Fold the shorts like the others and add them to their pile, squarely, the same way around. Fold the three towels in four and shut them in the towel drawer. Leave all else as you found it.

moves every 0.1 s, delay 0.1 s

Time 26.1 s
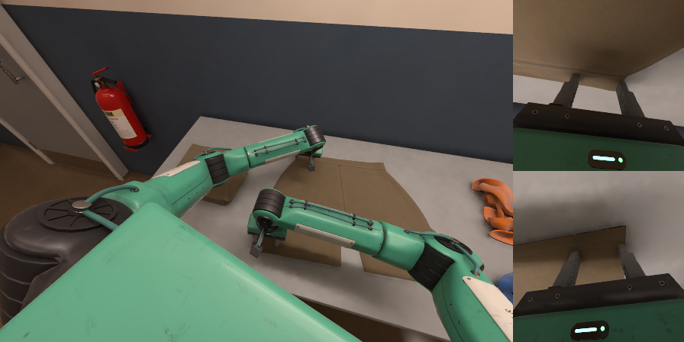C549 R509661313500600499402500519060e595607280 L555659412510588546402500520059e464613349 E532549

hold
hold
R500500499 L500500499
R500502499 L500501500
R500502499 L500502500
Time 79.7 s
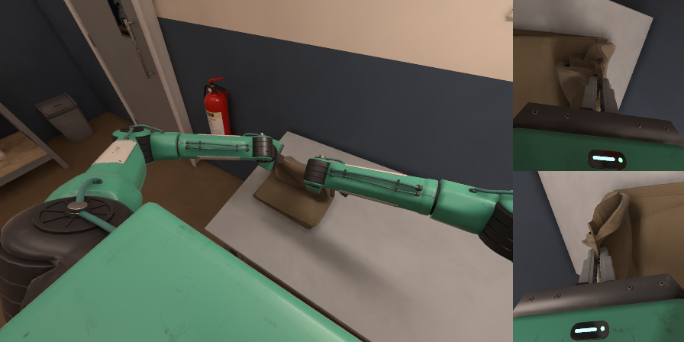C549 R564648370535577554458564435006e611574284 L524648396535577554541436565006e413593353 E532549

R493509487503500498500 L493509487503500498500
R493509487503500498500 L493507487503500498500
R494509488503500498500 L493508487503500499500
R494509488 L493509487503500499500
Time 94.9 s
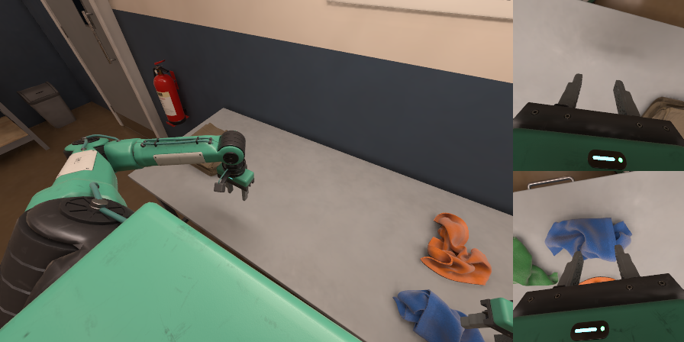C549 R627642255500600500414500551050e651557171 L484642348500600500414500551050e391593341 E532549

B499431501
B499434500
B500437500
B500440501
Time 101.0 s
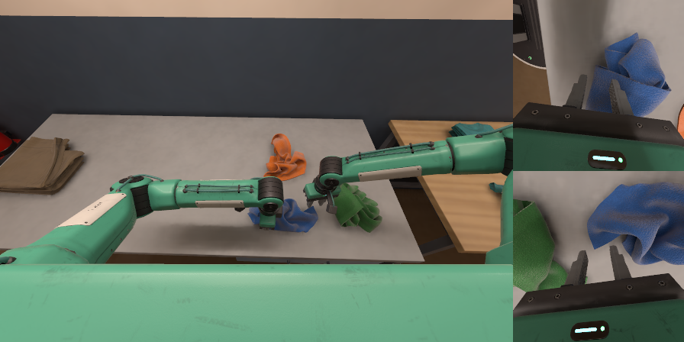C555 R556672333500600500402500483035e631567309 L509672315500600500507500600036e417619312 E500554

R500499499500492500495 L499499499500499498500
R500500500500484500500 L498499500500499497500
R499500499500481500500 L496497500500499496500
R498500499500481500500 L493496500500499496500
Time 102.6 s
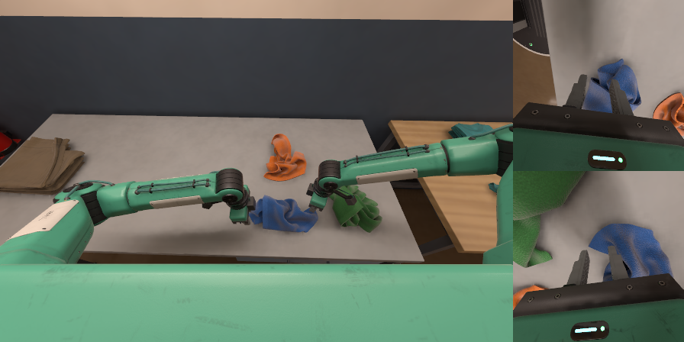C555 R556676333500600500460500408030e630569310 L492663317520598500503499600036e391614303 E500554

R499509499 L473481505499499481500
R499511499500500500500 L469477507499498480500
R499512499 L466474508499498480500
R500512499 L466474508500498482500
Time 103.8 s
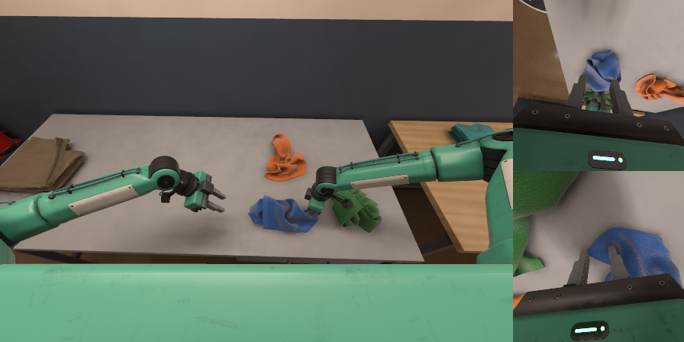C555 R556683333500600500461500408030e628574311 L472648323557582500500500600036e359600279 E500554

hold
hold
hold
R500500499
R500501499
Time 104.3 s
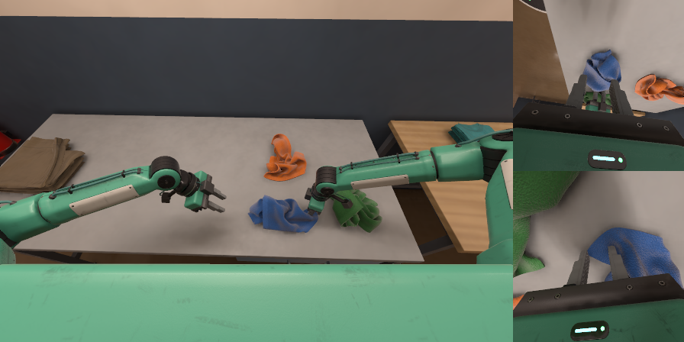C555 R556683333500600500461500408030e628574311 L473648323557582500500500600036e359600279 E500554

R500502499
R500502499
hold
R500501499
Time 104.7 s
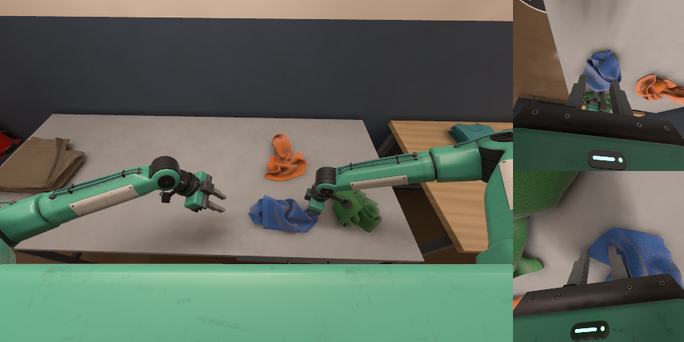C555 R556684333500600500461500408030e628575311 L473648323557582500500500600036e359600279 E500554

R500502499
hold
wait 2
R500501497500500500490
R498501494500500500490
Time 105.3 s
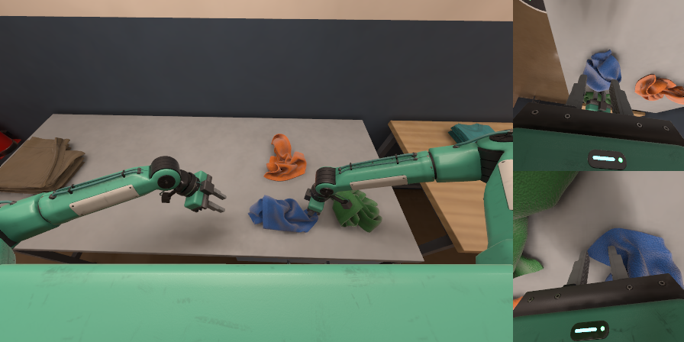C555 R556685333500600500461500408030e628575311 L473648323557582500500500600036e359600279 E500554

R498501494501500500490
hold
hold
R501502498500500500503
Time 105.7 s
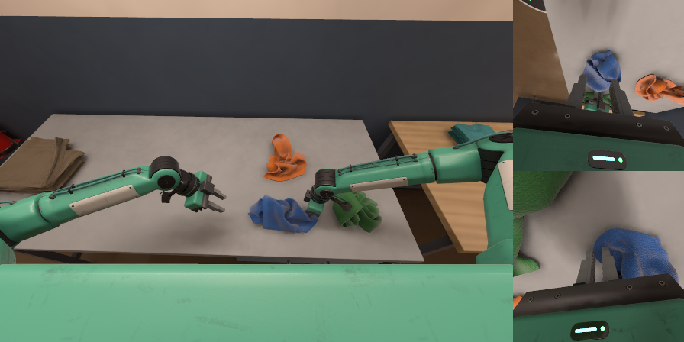C555 R556684332500600501461500408011e628575311 L473648323557582500500500600036e359600279 E500554

hold
hold
hold
hold
R500501497499500500493
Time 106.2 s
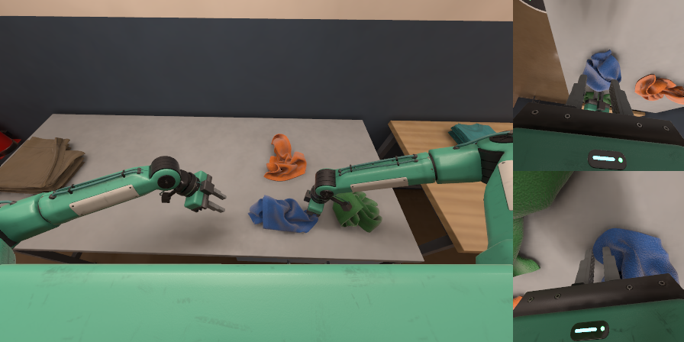C555 R556684332500600501461500408014e628575310 L473648323557582500500500600036e359600279 E500554

R499502495499500500493
R499502495
R500502496500499500495
hold
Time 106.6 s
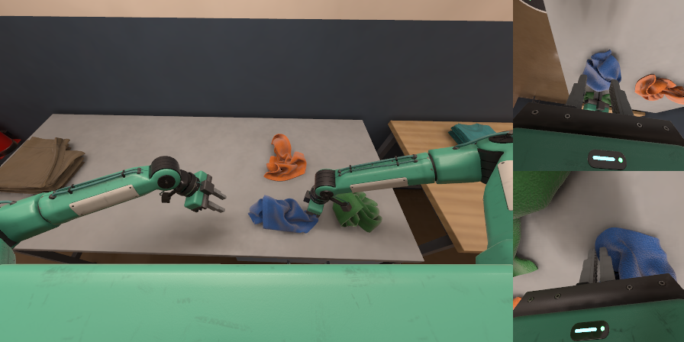C555 R555684331499600500461500408005e628575311 L473648323557582500500500600036e359600279 E500554

R500502498500500500500
hold
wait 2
R500488499
R501479498
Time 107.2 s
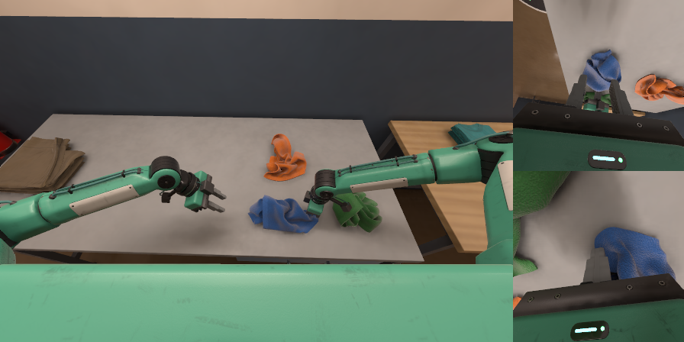C555 R555684331500600500461500408000e628575311 L473648323557582500500500600036e359600279 E500554

R500484499
R500494498
hold
hold
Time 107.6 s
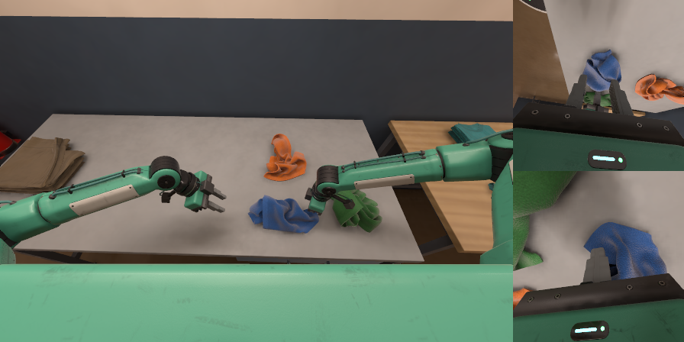C555 R555679331499600500461500408000e630572309 L473648323557582500500500600036e359600279 E500554

hold
hold
R501500499
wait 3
R501499500500500500540
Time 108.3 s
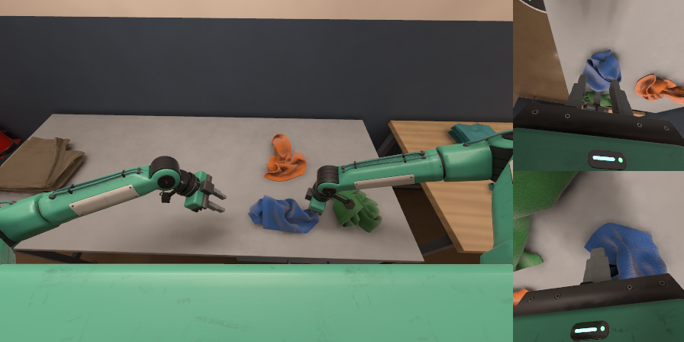C555 R555679331499600500461500408000e630572309 L473648323557582500500500600036e359600279 E500554

R501499499500500500540
R500499499500500500539
hold
hold
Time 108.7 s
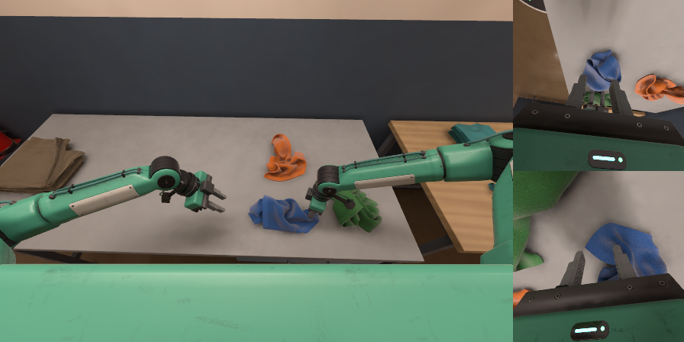C555 R556679331499600500461499408045e630572309 L473648323557582500500500600036e359600279 E500554

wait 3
R498508494501502500500
R497515489501504499500
R498512491
hold
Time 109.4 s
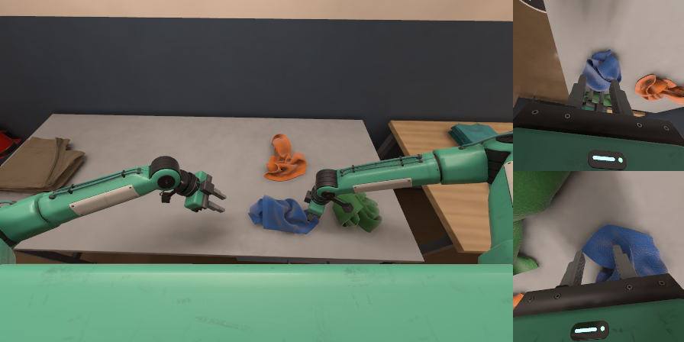C555 R555682329500600500458500409045e629575309 L473648323557582500500500600036e359600279 E500554

hold
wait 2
R500501499
R500502499
hold
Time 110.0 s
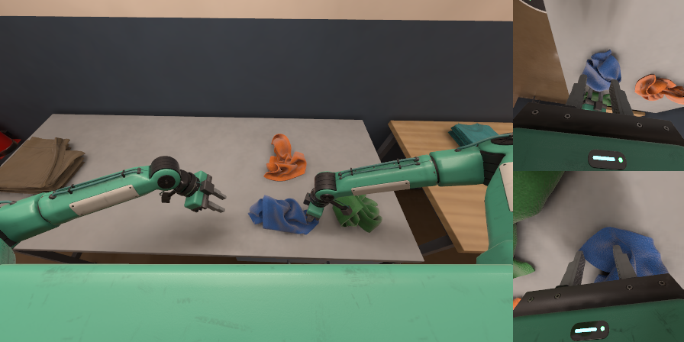C555 R555684328500600500458500409045e629576310 L473648323557582500500500600036e359600279 E500554

R500501499
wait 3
R500501499500500500490
R500502499500500500490
R501501500501500500490
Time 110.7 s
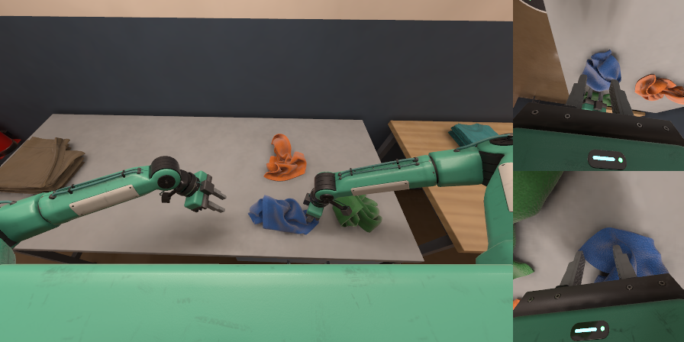C555 R555684328500600500458500409037e629576310 L473648323557582500500500600036e359600279 E500554

R501501500501500500490
hold
R500502500501500500497
R501502500501500500490
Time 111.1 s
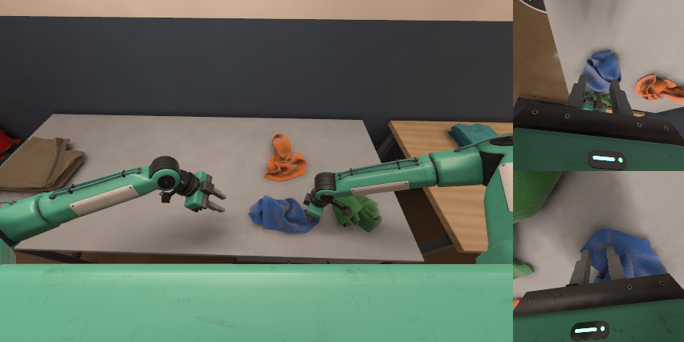C555 R555684328500600500458500409023e629576310 L473648323557582500500500600036e359600280 E500554

hold
R501501500500500500509
hold
hold
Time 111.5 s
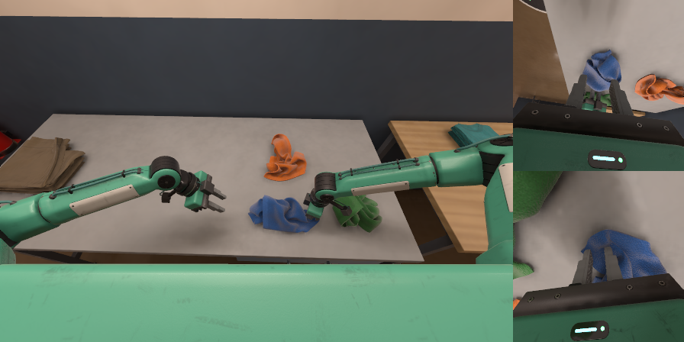C555 R555684328500600500458500409025e629576310 L473648323557582500500500600036e359600279 E500554

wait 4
R500502498
R500503498
hold
hold
hold
R501503499501500500490
R501503499501500500490
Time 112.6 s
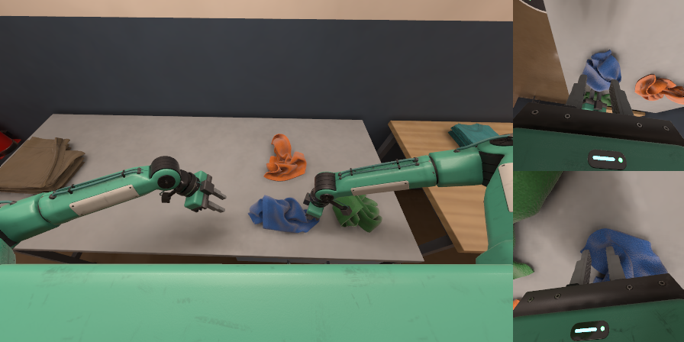C555 R555684328500600500458500409025e629577310 L473648323557582500500500600036e359600279 E500554

R501503499500500499491
R501503499500500499493
R501503500501500500494
hold
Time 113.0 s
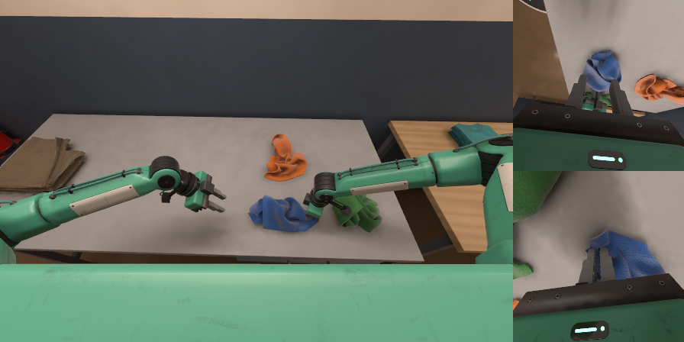C555 R555684328500600500458500409004e629577310 L473648323557582500500500600036e359600280 E500554

hold
R501503499
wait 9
R501504499
R501503499
hold
hold
hold
hold
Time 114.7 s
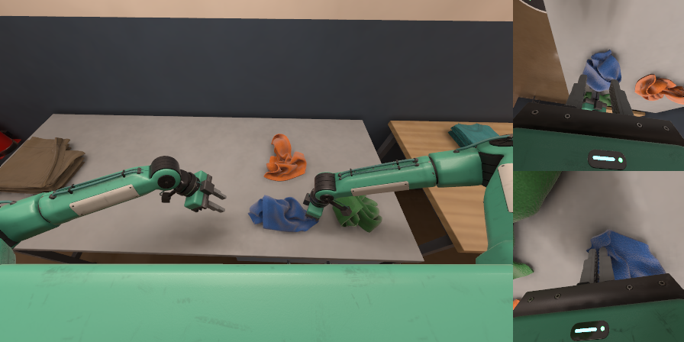C555 R555684328500600501458500409004e629577310 L473648323557582500500500600036e359600280 E500554

hold
hold
hold
hold
hold
hold
hold
hold
R501504499
hold
R501503499
hold
hold
hold
hold
hold
hold
hold
hold
R501502499
R501503499
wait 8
R498487499 L498498499500500497500
R494471499 L495497499500500494500
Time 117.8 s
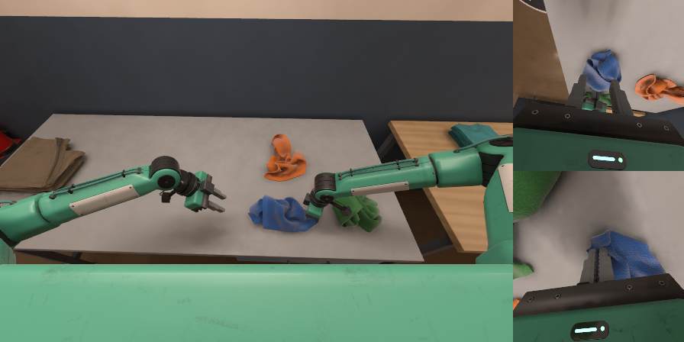C555 R555684328500600500458500409004e629577310 L473648323558582500500500600036e359600280 E500554

R491462500 L493496498500500493500
R491461500500500499500 L494496498500500493500
R491461500e498480505 L494496499500500493500
R490461501e499478505 L494496500500500493500
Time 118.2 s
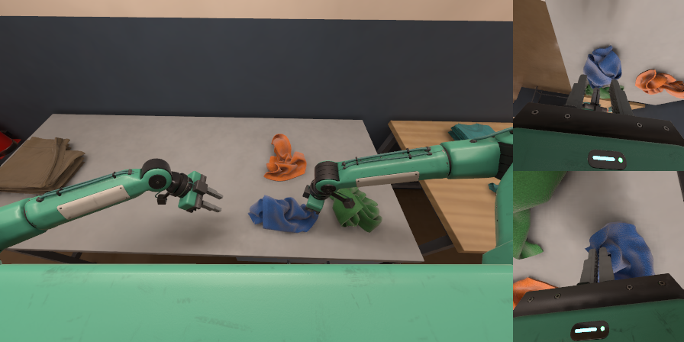C555 R551666328500600501457501410004e631568310 L470647323567574500500500600036e355597273 E500554

R489462501499498501500e500481503 L493496499500500493500
R488463501500497503500e501481501 L493496499500500492500
R487463501500496504500 L493495500500500491500
R486463501500495505500 L492496500500500491500
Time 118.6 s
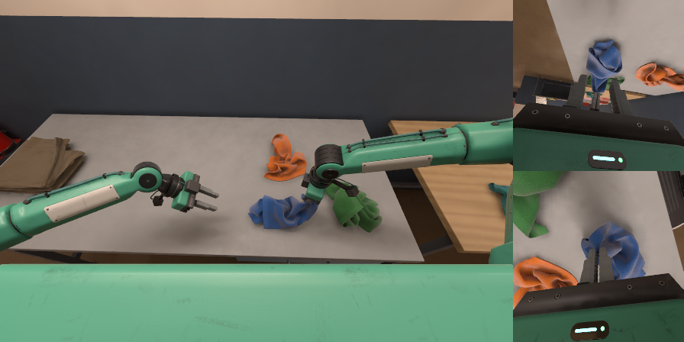C555 R546652329498600501460500408004e631562310 L467645323574567500500500600036e352596269 E500554

R485463502501495505500 L491496502500500491500
R484463502501495506500 L491495503500500491500
R483463502500494506500 L491496503500500491500
R484464502500494505500e497483502 L491496504500499491500
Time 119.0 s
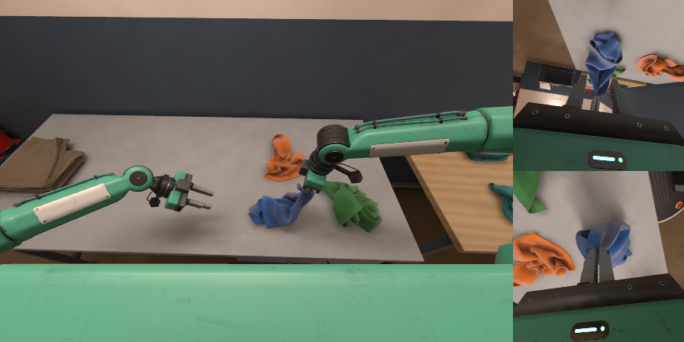C555 R539636330490599501468498405004e632555310 L463644324582557499500500600036e350594264 E500554

R484463503501495505500 L492496504500500490500
R484463503501495506500 L492496504500500490500
R485463502501494506500 L494496504500500491500
R487463502501494506500 L496495504500500491500
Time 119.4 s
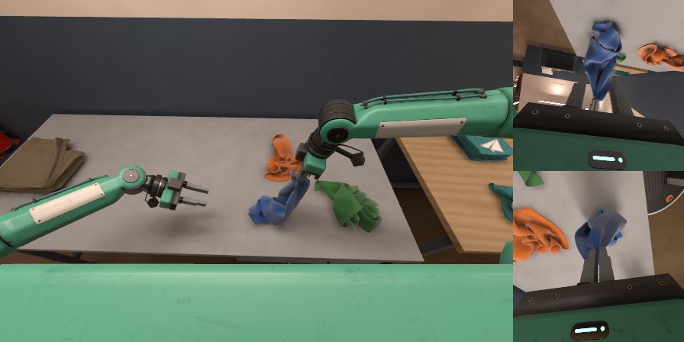C555 R532621332482598501476496403004e631548310 L459642326589545500500501600036e349595260 E500554

R489462502501495506500e501486497 L498496503501500491500
R490462502501495507500e502486496 L499496503500499491500e502507498
R491461501501495508500 L499496503500499492500
R492461501501496508500 L500496504500500493500
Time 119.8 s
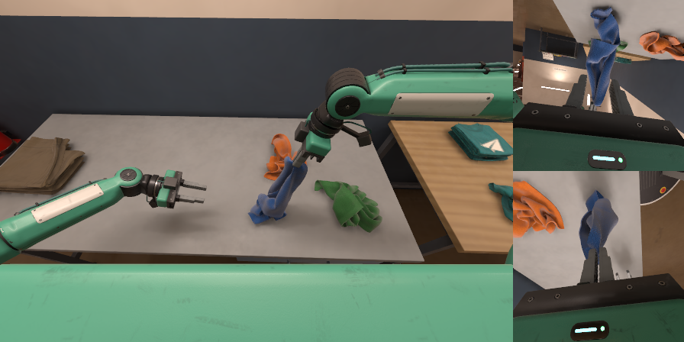C555 R527604333472596501484496401004e632542309 L458641328595533500500500600036e350598257 E500554

R493461502502496509500 L501497503500500494500
R492461502502496509500 L501497503500500493500
R493460502502496509500e504493494 L501498503500500493500
R493460501502496509500e504492494 L501497504500500493500
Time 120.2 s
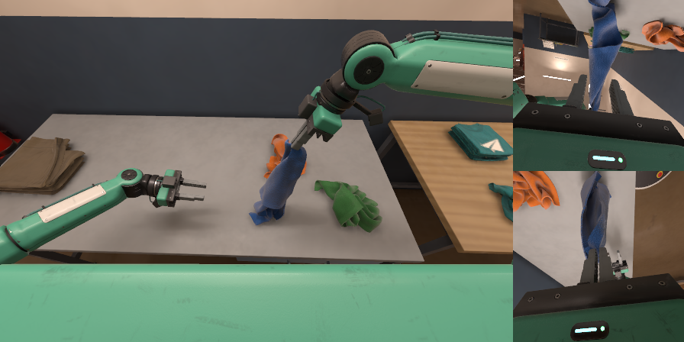C555 R523585334459591501491497400004e634539305 L458640330598521500500500600036e352603257 E500554

R494459501502496509500e505494494 L501497503500500494500
R495459501502496509500e504496495 L501497503500500494500
R496459501502496509500e503497496 L500497504501500493500
R497462501501496509500e502497496 L501498504501500494500e509515498
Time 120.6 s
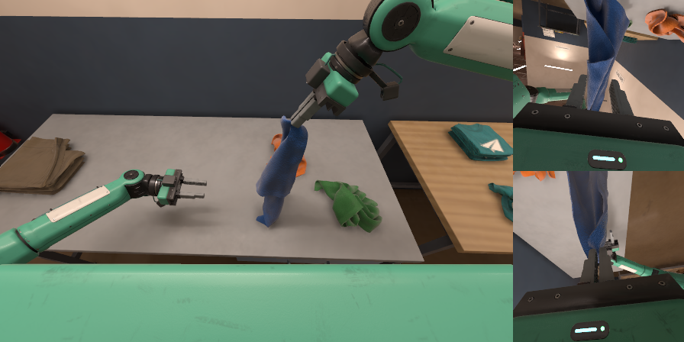C555 R521570335449586501497499400004e636536303 L458639332599513500500500600036e354606257 E500554

R498476500501497506500 L501498502500500496500
R500491499
hold
hold
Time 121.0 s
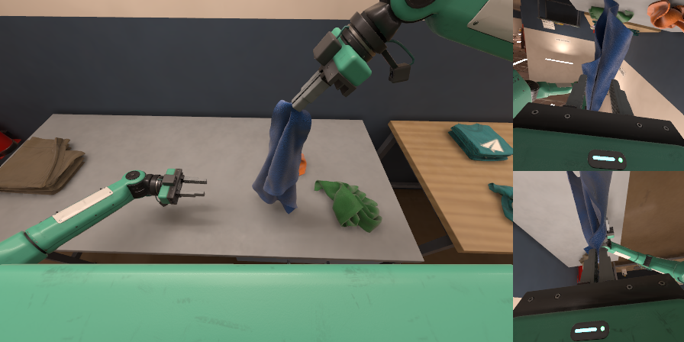C555 R520562335443582500500500400004e636535302 L458638333600508500500500600036e356610256 E500554

hold
hold
hold
L501499499
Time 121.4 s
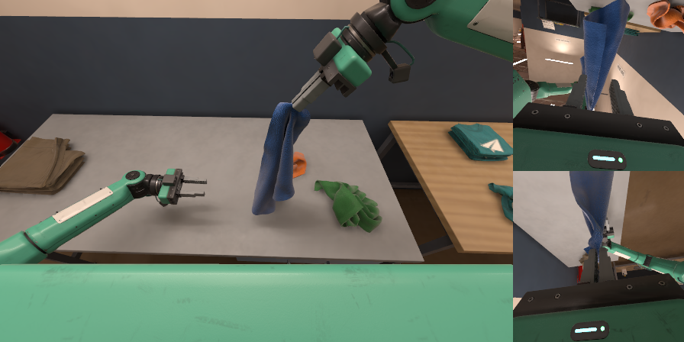C555 R520562335443582500500500400004e637535302 L458638333600508500500500600036e356610256 E500554

hold
hold
hold
hold
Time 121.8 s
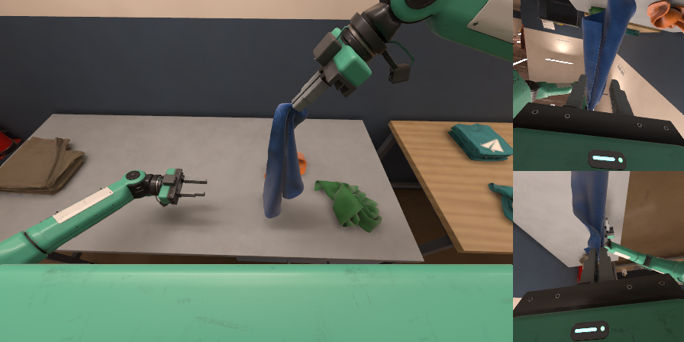C555 R520562335443582500500500400004e637535302 L458638333600508500500500600036e356610256 E500554

hold
hold
hold
hold
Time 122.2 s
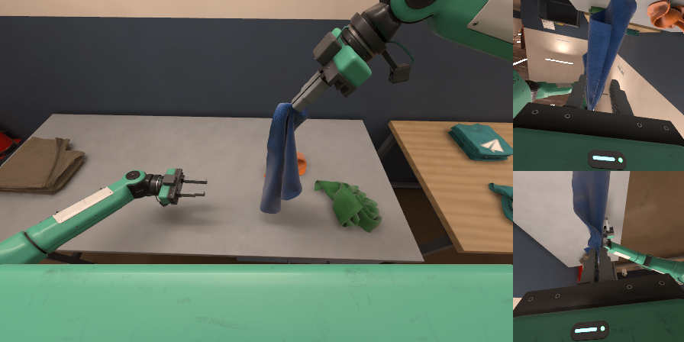C555 R520562335443582500500500400004e637535302 L458638333600508500500500600036e356610256 E500554

hold
hold
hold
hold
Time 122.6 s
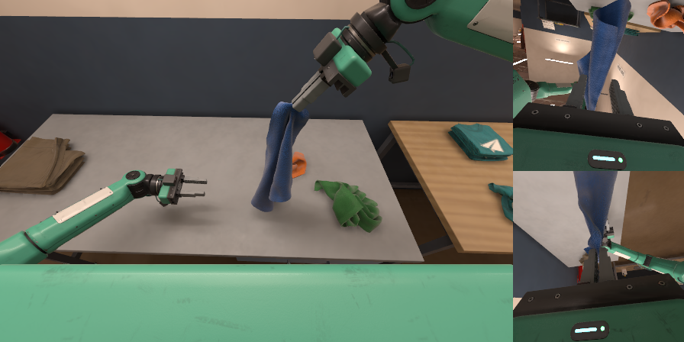C555 R520562335443582500500500400004e637535302 L458638333600508500500500600036e356610256 E500554

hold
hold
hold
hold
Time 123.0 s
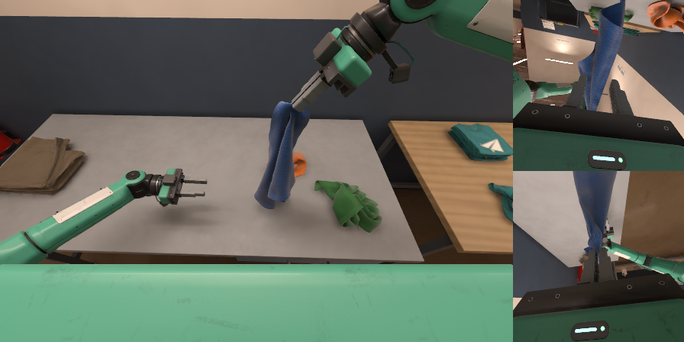C555 R520562335443582500500500400004e637535302 L458638333600508500500500600036e356610256 E500554

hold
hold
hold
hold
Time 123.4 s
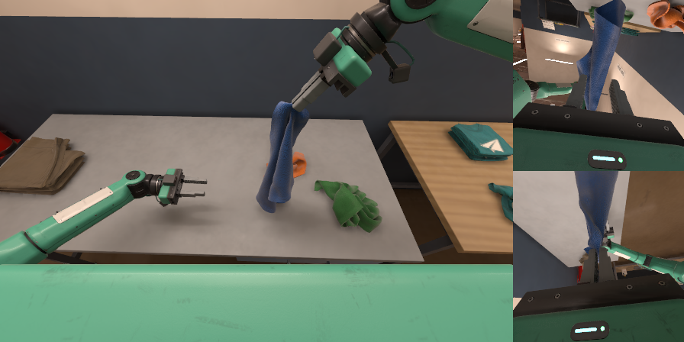C555 R520562335443582500500500400004e637535302 L458638333600508500500500600036e356610256 E500554

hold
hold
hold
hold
